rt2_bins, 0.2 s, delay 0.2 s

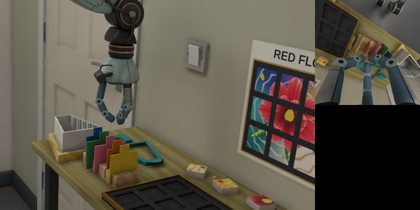R 456 -124 164, 0 0 -100, 17 99 0, 10, tips 0 -15 145, 11 6 145, -11 6 145. Camera -218 -897 494, 70 66 -27, 70 -71 8

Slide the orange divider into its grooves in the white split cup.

0 129 129 125 128 128 128 224 128 128 128 128 128 128 128 128 128
